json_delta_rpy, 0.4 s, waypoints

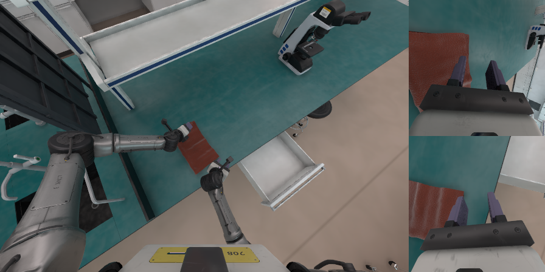R 342 -101 940, 55 -40 -73, -56 -83 3, 42. L 543 102 981, 70 -32 -64, 25 -72 64, 42. Base. Head 0 69. Camera 216 0 1691, 36 0 -93, 0 -100 0

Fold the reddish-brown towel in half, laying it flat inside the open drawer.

{"right": {"position": {"x": 0.5, "y": 33.5, "z": 13.2}, "rotation": {"roll": -2.7, "pitch": -4.7, "yaw": -1.3}, "grip": 0.39}, "left": {"position": {"x": 2.0, "y": 13.5, "z": -5.2}, "rotation": {"roll": 20.2, "pitch": -7.9, "yaw": -19.3}, "grip": 0.39}, "base": {"forward": -0.2, "left": 0.2, "turn_left": 0.0}}
